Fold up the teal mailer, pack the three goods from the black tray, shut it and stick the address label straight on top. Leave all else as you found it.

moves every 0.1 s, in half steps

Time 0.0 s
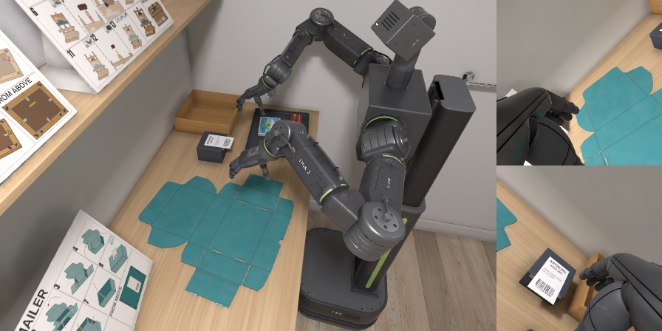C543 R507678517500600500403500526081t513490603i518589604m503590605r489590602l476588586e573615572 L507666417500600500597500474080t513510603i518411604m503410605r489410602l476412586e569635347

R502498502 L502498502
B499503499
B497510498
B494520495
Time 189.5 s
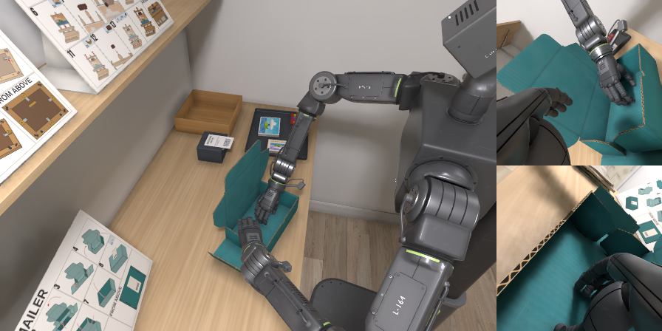C543 R525737434498600500443499418045t516513604i517571605m503570605r490571602l477573592e568632482 L508703383485594532503533406080t513524596i518398596m503397598r490397594l476401577e558657291

Rt487482499
Rt487482499
Rt486481498 L500498506
Rt486480497i500500501 L501498508
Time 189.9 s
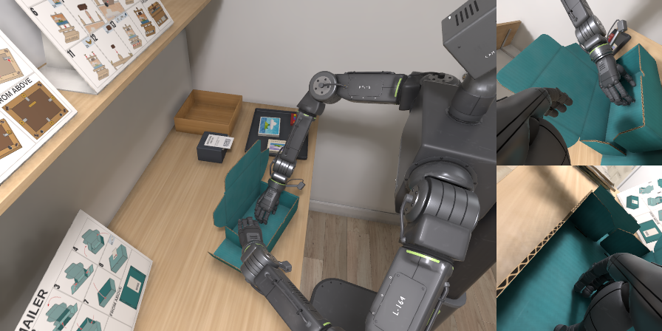C543 R525736434499600501442500418044t515512605i517568605m503570605r490571602l477573592e567631482 L508703383485594532503533406080t513524596i518398596m503397598r490397594l476401577e558657291

Rt485479497
Ri500501500
Rt498497499i500501500
Rt508511502
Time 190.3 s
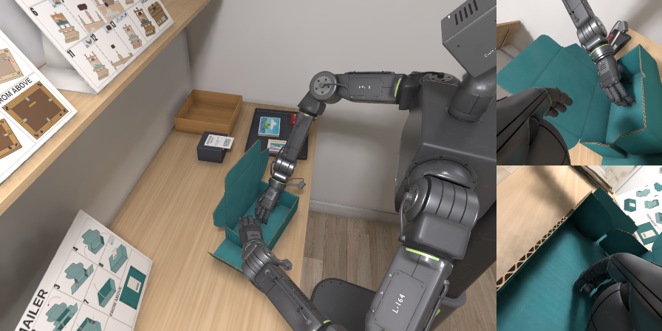C543 R525737435497600498443497418065t503495603i518572605m504573605r490571602l477573592e568632482 L509702384485594532503533406080t513524596i518398596m503397598r490397594l476401577e558658291

Rt510514502 L498500501
Rt509512503i499494500m499496500
Rt508525501i499487499m499493499 Lt500498501i500502502
Rt508537498i498480498m499489499 Lt500495503i500506504m500503502r500502501l499500500
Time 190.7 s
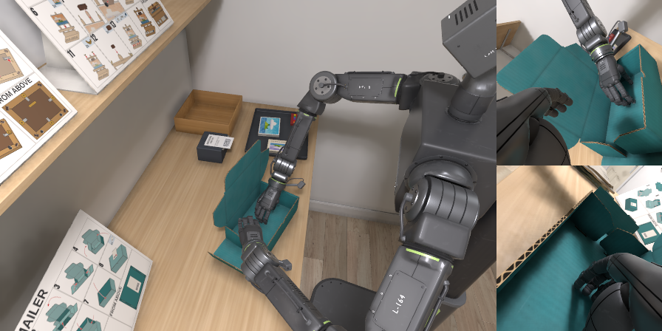C543 R525737435497600500443498418059t506499604i519572605m504569605r490571602l477573592e568632482 L508702384485594532503533406080t513523596i518399597m503398598r490397594l476401577e558657291

Rt508539497 Lt500491506i500509507m500507505r500506504l500503502
Rt508537495m500493499 Lt500489506i500510506m500511506r500507505l500506505
R505524502t507534493 Lt499491505m500509505r500509506l500506505
Rt507534492 Lt500494502i500505502m500507503r500508505l500507505
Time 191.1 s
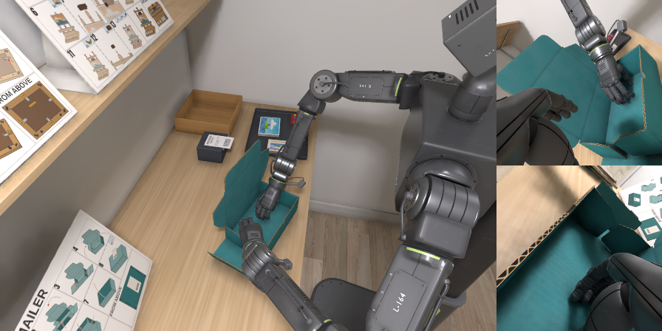C543 R526737436499600503443502418034t507510604i517553603m504561603r490571602l477573592e568631482 L509702384485594532503533406080t513512603i517409603m503408604r490405600l476409583e558657291

Rt508535490 Lt500497501r500506503
Ll500503502
Rt507528492m500501500
Rt501482505i501515504m500504503r500493500l500492500
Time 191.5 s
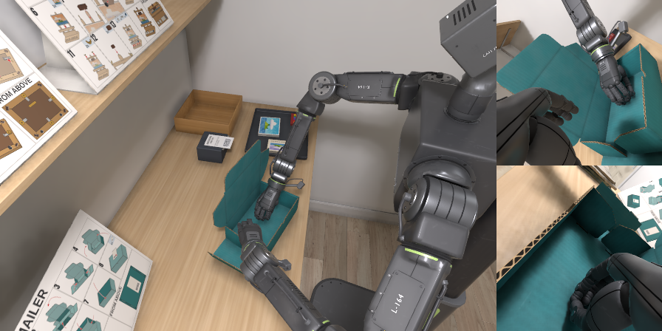C543 R525738435498600501443500418000t513540597i517547601m504556601r490569602l477573592e568632482 L508703384485594532504533406080t513510603i517410604m503410605r490410602l476412586e558657291

Rt499473507i501526505m499514505r500499501l500500499
Rt500472506i501531505m499519505r499502501l500502499
Rt499471504i501534502m499520503r500504500
Rt499472502i501533500m500519502l500502500
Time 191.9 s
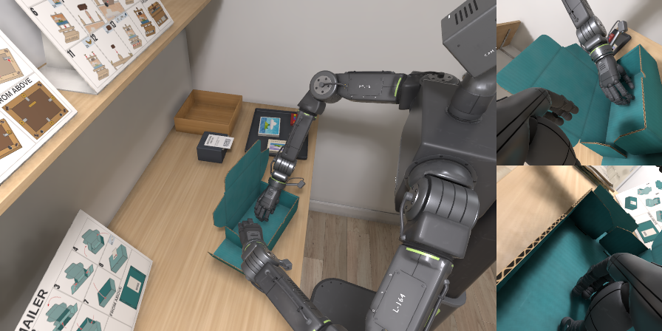C543 R525737435497600500443498418035t513520603i517565605m503570605r489570602l477573591e568632482 L509702384485594532503533406080t513510603i517410604m503410605r490410602l476412586e558657291

Rt500474501i502531498m500515501
Rt500474499i501516497
Rt500474499i500491501
Rt500474498i499483502m500505501
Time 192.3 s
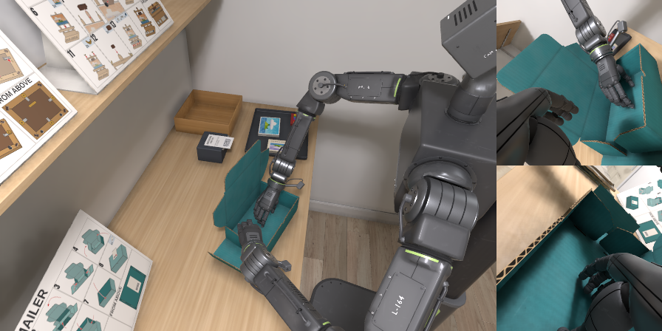C543 R524737434498600501443499418057t513510604i519583604m503576605r490571602l477573592e567631482 L508702383485594532504533406080t513510603i517410604m503410605r490410602l476412586e558657291

Ri499484502m500504501
Rm500503501
Rm500501501
Rt500506501i499494501m500499502
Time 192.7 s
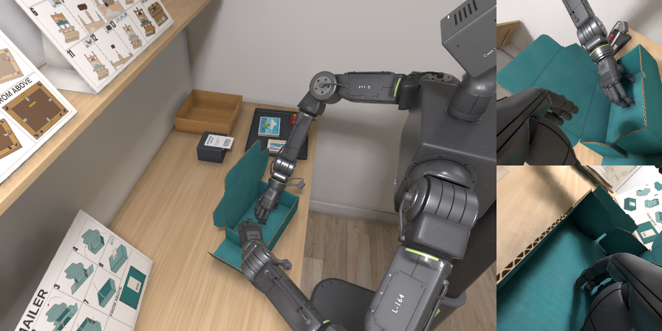C543 R525737435496600499443497418074t513491602i518576605m504578604r490571602l477573592e568632483 L508702384485594532503533406080t513510603i517410604m503410605r490410602l476412586e558657291

R508520505503500497500t500514502i499492501m500497502
Rt500518503i499491501m500496503
Rt500520501i499490500m499493502
Rt500520500i500491500m500491501
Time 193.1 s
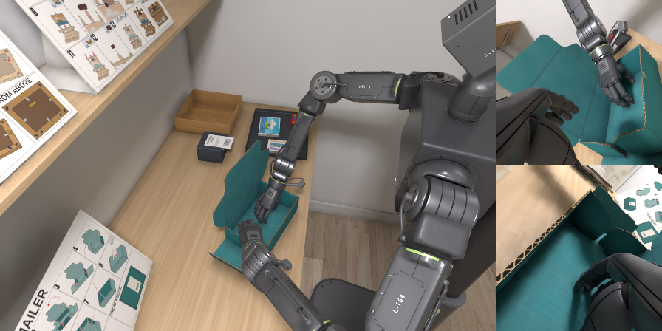C543 R525737435497600499443498418065t512498604i517571605m503579606r490571602l477573592e568632483 L508702384485594532503533406080t513510603i517410604m503410605r490410602l476412586e558657291

Rt501521500i500492500m500490501
Rt501520499m500488501
Rt501520499m500487501
Rt502519499i500497500m500486500
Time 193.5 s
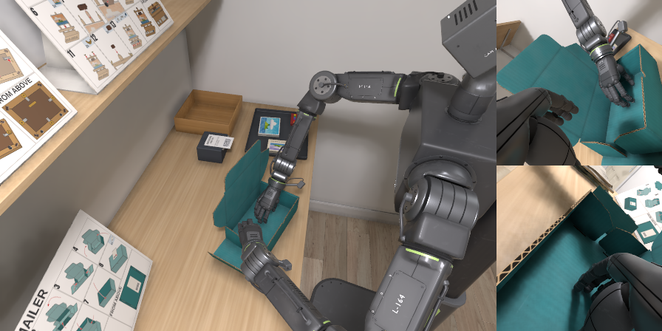C543 R525737435497600500443498418053t512507604i517568606m503577606r490571602l477573592e568632482 L508702384485594532503533406080t513510603i517410604m503410605r490410602l476412586e558657291

Rt502517499m500485500
Ri501499500m500484499
Rm500484499
Ri501500500m500483499
Rm500489499
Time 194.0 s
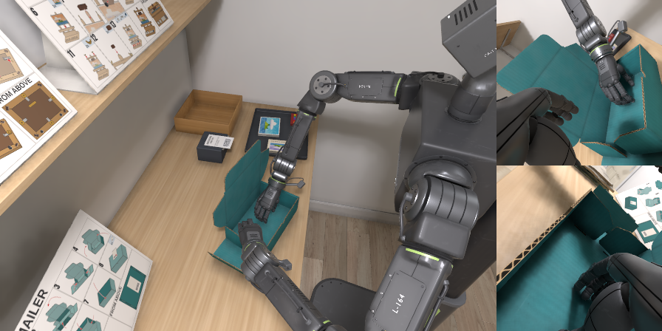C543 R525737435497600500443499418044t512510604i518570605m503564605r490571602l477573592e568631482 L508702384485594532503533406080t513510603i517410604m503410605r490410602l476412586e558657291

Rt502512500i500499500m500496499
Rm500502500
Rt502510500m500509500
Rt502509500m500510501
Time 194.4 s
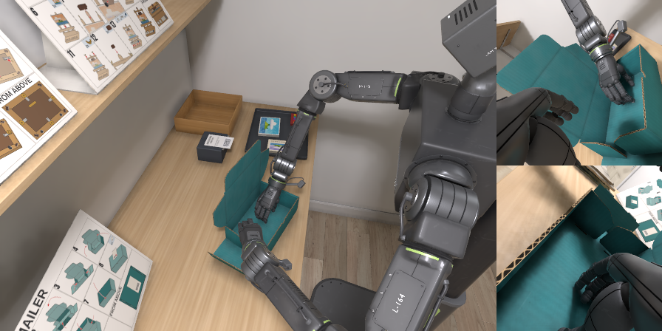C543 R525737435498600501443500418043t512512604i517571605m503562605r490571602l477573592e568631482 L509702384485594532503533406080t513510603i517410604m503410605r490410602l476412586e558657291

R504524500
Rt503508500m500504500
Rt503507501
Rm500504501
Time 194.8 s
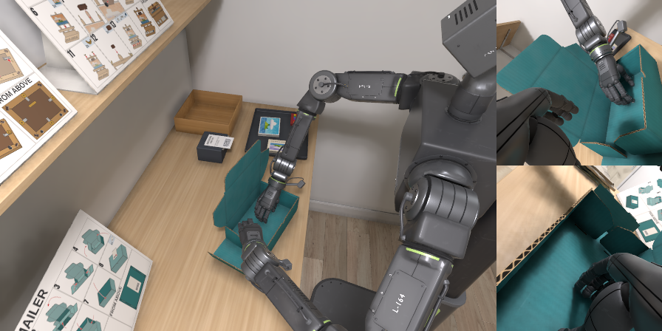C543 R525737435498600501443500418047t512511604i517570605m503570605r490571602l477573592e567631482 L509702384485594532503533406080t513510603i517410604m503410605r490410602l476412586e558657291

Rt503506501
Ri501499501
Rt503505500
Rm500502500
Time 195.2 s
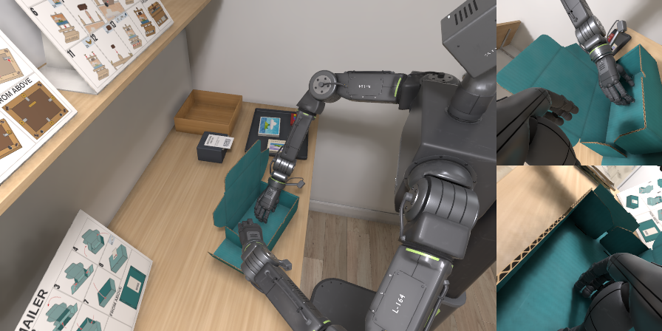C543 R525736435498600501443500418047t512511605i518569606m503570605r490571602l477573592e567631482 L509702384485594532503533406080t513510603i517410604m503410605r490410602l476412586e558657291

Rt503505500i501500500
Rt503504500
hold
Rt503503500i501501500m500499500
hold
Rt504503501
Rt504502501i500502501
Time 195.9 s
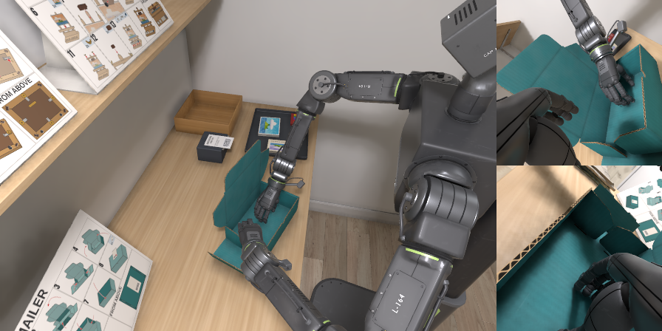C543 R525737435498600501443500418048t513510604i518569605m503571605r490571602l477573592e567631482 L508702384485594532503533406080t513510603i517410604m503410605r490410602l476412586e558657291

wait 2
Ri500503500
Rt504501500
Ri500504500
hold
Rt504500501
Ri500504500
Rt504499501i500505500
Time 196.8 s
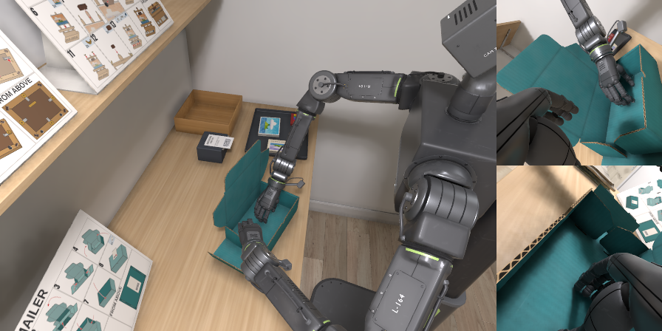C543 R525737435498600501443500418048t512510604i518569605m503570605r490571602l477573592e567631481 L508702384485594532503533406080t513510603i517410604m503410605r490410602l476412586e558657291

R508522503e506522504 L501498502e496498495
Rm500501501e508526510 Le493504492
Rt504498501e510530515 Le492512490
Ri501506501e509532518 Le492520490
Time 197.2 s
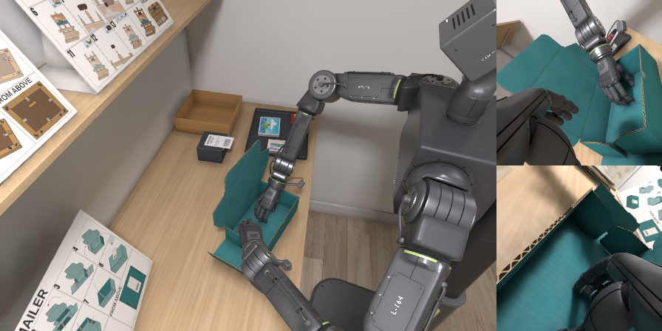C543 R525737435498600501443500418048t512510605i518570605m503571605r490571602l477573592e568631483 L509702384485594532504533406080t513510603i517410604m503410605r490410602l476412586e557658290

Rt505497501e509532518 Le492522490
R508524503e510532515 L499500503e493522492
Rt504496500i500503500m500501500e508530510 L501502502e495518493
hold
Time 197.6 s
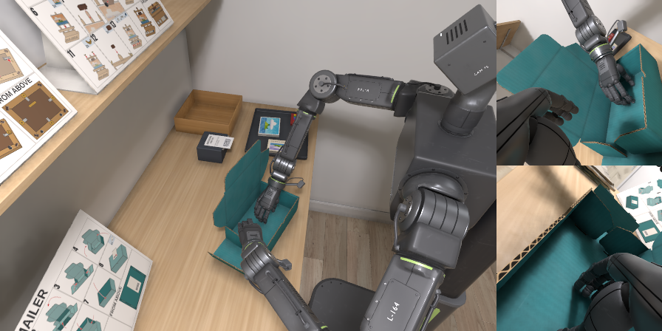C543 R525736435498600501443500418049t513510605i518572606m503570606r490571602l477573592e568633486 L508702384485594532503533406080t513510603i517410604m503410605r490410602l476412586e556662288

Rt504495500
Ri500502500
hold
Rt505495500
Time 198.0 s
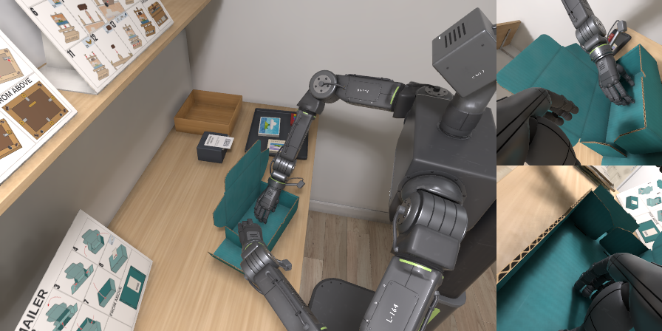C543 R525737435498600500443499418049t512509604i517571606m503570605r490571602l477573592e568633486 L508702384485594532503533406080t513510603i517410604m503410605r490410602l476412586e556662288

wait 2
Rt505495500
Rt505494501i501502500
hold
Rm500502500
hold
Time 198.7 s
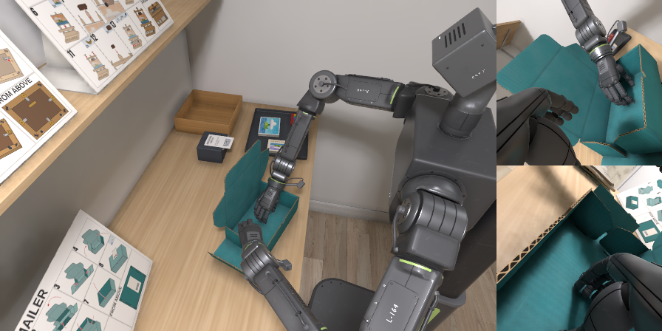C543 R525737435498600501443500418050t512509605i518571605m503570605r490571602l477573592e568633486 L508702384485594532503533406080t513510603i517410604m503410605r490410602l476412586e556662288

Ri500502499
hold
Rt505493500
R508524505i500500501
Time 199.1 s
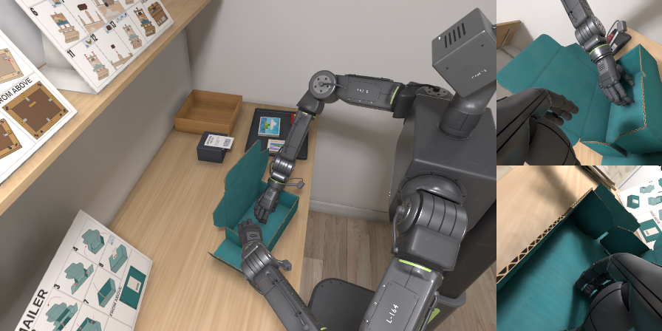C543 R525737435498600502443500418051t512508604i518573605m503571605r490571602l477573592e568633486 L508703383485594532503533406080t513510603i517410604m503410605r490410602l476412586e556662288

Ri500498501
Rm500501501
hold
Rt506494500i500498500m500500501
hold
Ri500497500
hold
Rt506495501
hold
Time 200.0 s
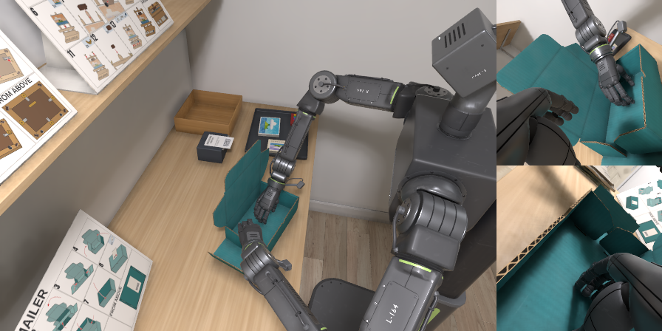C543 R525737435498600501443499418051t512508604i518571605m503571605r490571602l477573592e568634486 L508702384485594532503533406080t513510603i517410604m503410605r490410602l476412586e556662288

hold
Ri500497501
hold
Rt506495500
Ri500497500
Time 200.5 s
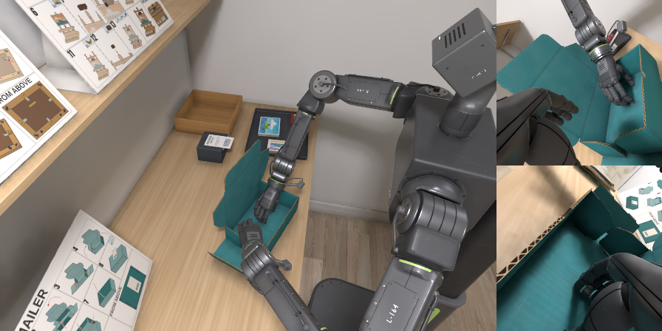C543 R525736435498600501443499418051t512508605i518571606m503571606r490571602l477573592e568633486 L508702384485594532503533406080t513510603i517410604m503410605r490410602l476412586e556662288

hold
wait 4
Rt506496500
L494502500506502498500t500494501i500507501m500505500r500505500l500503502
L479506491517504495500m500506500
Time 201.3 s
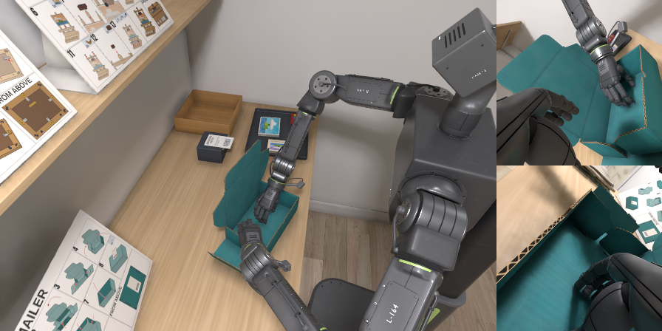C543 R525737435498600500443499418051t512508604i518571606m503571605r490571602l477573592e568634486 L508703383486593534503534406080t513508604i517414604m503413605r490413602l476414587e556662288

Ri500497499 L463510482530506495500i500506501m500506500r500505500l500503502
L453514478538508494500r500503500l500503501
L450514477542508492500l500502501
L451516478542508492500
